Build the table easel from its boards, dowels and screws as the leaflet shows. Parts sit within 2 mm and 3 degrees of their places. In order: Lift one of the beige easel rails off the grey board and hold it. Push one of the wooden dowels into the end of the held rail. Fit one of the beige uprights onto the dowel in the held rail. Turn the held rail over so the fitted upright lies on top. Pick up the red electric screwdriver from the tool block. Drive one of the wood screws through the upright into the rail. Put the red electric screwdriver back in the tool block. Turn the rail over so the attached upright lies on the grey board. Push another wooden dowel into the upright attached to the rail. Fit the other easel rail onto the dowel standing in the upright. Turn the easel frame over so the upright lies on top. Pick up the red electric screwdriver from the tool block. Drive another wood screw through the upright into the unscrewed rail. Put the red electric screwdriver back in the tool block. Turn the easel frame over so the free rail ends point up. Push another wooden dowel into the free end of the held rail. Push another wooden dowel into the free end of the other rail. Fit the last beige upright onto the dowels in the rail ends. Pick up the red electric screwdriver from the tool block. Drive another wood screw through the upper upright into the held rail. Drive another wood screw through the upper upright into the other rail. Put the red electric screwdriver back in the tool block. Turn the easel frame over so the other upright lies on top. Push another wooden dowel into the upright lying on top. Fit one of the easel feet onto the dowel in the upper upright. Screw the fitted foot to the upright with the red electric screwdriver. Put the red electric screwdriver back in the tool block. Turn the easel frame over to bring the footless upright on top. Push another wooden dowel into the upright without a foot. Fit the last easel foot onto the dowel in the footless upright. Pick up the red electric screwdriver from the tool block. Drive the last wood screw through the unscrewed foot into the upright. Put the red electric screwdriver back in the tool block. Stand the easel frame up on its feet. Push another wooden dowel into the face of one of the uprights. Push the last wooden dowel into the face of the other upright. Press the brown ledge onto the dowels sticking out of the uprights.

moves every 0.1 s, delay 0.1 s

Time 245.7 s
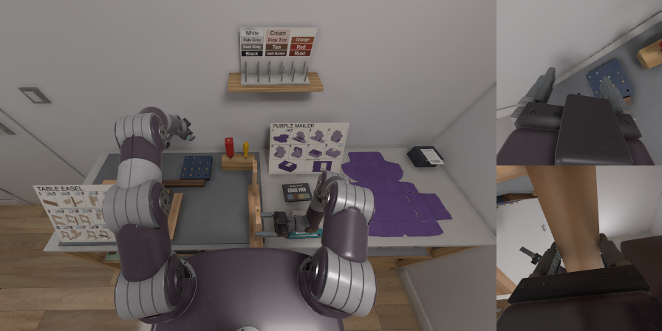C554 R506699320400499497503501400070e566631327 L422661421488576564572551453088e439577327 E499553

L496526499492481485500
L498530497491479483500
L500531496492479483500
L502530496492479484500
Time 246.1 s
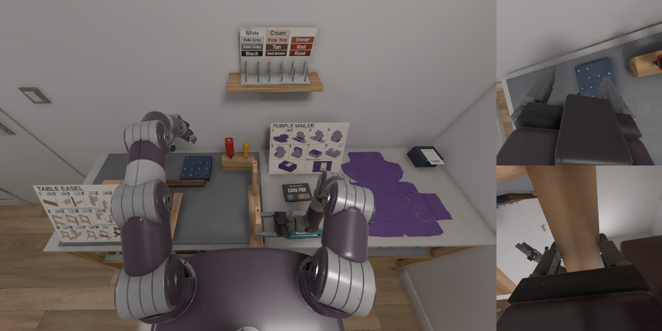C554 R506699320400499497503501400070e566631327 L421673420490586551592527472088e437589332 E499553

L503529495493480484500
L503525494494483487500
L503518494496488491500
L502510495498493494500
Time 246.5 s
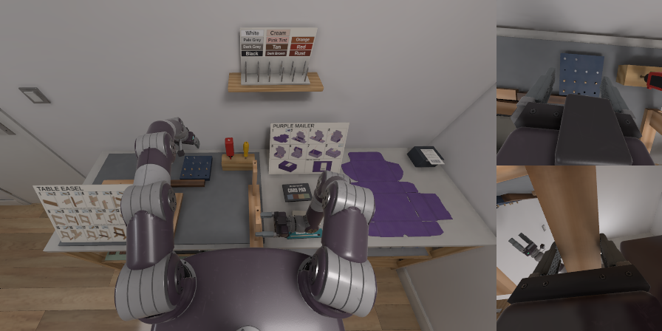C554 R506699320400499497503501400070e566631326 L422686418497592540600504498088e436600335 E499553

L500505497499497497500
L500501498500499499500
hold
L500499499
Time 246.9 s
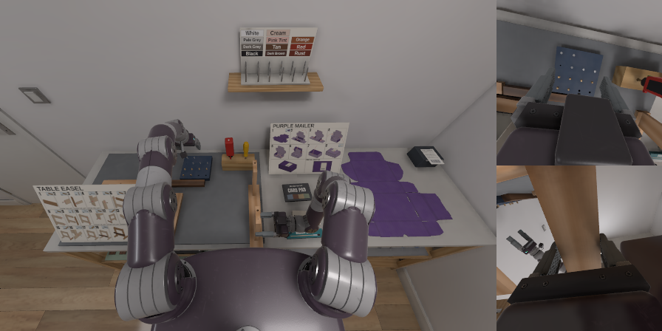C554 R506699320400499497503501400070e566631327 L423688418499592538600500503088e435601335 E499553

hold
hold
R500499499
L500501498
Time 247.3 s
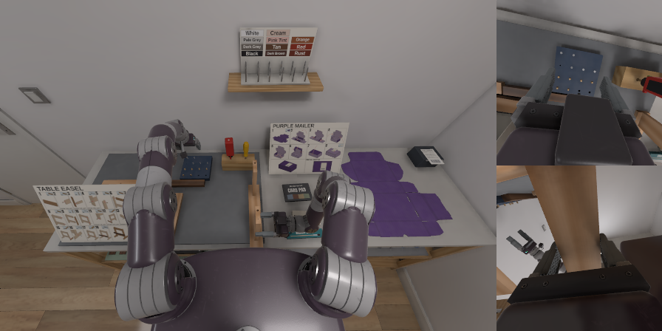C554 R506699320400499497503501400070e566631327 L423688418499592538600500503088e435602335 E499553

Re499499502 L500505498e500509501
R500498499e499499503 L500509499e501514500
Re500499504 L500511499e501516500
Re500499503 L500514498e501518501
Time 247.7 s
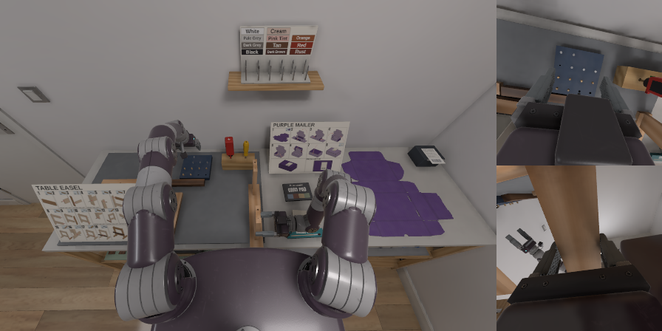C554 R506696320400500497503501400070e567628327 L423689418499592538600500503088e435603335 E499553

R500498499500499500500e499500502 L500516498e500518501
Re499500501 L500510498500500500500e500512501
L500502499
L500498499
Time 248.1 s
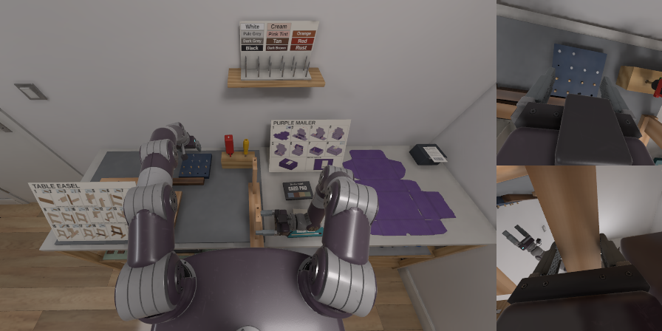C554 R506693320400500497503500400070e567625328 L423692417499593538600500503088e435605335 E499553

Re499501501 Le501502500
L500500498
hold
hold
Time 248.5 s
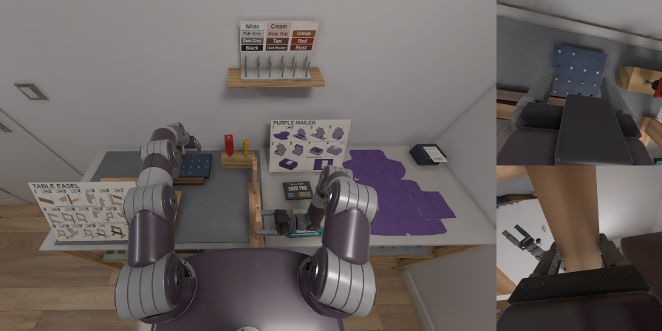C554 R506693320400500497503500400070e567625328 L422692418499592538600500503088e435605335 E499553

Re499501501 Le501503501
hold
hold
hold
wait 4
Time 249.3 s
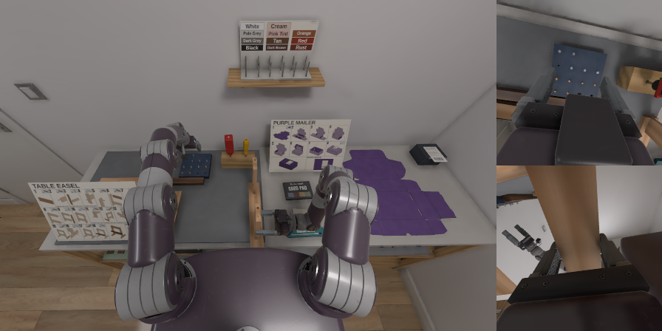C554 R506693320400500497503500400070e567625328 L422692418499593538600500503088e435605335 E499553

hold
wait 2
R500492499501500500500 L507487498
R500485500505500500500 L516475497501500500496
R501478501517500501500 L523465496502500500500
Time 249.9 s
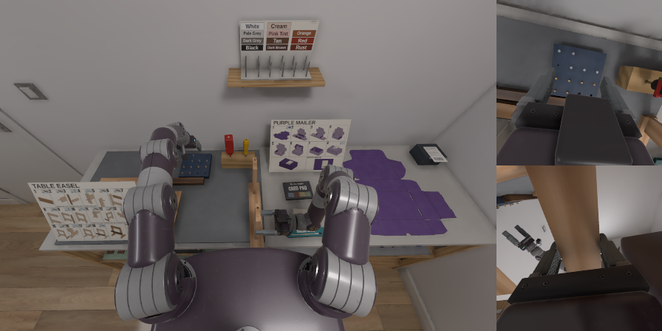C554 R506691320400501497503500400070e567622328 L425688417499592538600500503088e437599334 E499553

R501475503528500501500 L527458496502500500493
R500479507531499501500 L530456496502500500500
R500484511531499501500 L533458496502500500500
R500491514531500501500 L538465496
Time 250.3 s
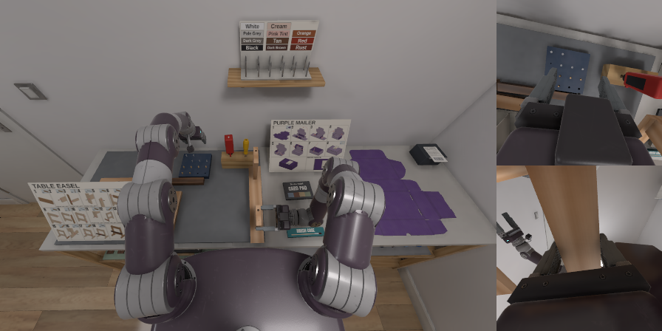C554 R506682323400501496504539408070e566613328 L437671417498591542600501503081e445583331 E499553

R500496517531500501500 L544471497502500499495
R500500519530500501500 L548481496
R500502521530500500500 L549490495502500500500
R500504523531500500500 L550500495502500500500
